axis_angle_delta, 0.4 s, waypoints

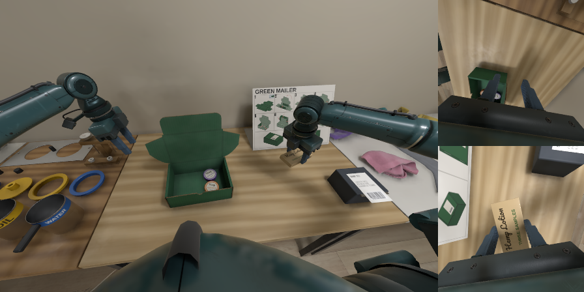R 434 -368 135, 7 -25 -97, -96 -29 1, 54. L 530 226 192, -1 -19 -98, 100 -2 0, 45. Base. Head -10 43. Camera 111 -15 534, 72 -13 -68, -18 -98 0

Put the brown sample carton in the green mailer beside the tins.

right position: 0.7 15.5 -0.5; rotation: 0.01 0.01 1.00 26.9; gripper: 5.0
left position: 0.0 0.0 0.1
head: 0.2 -0.1
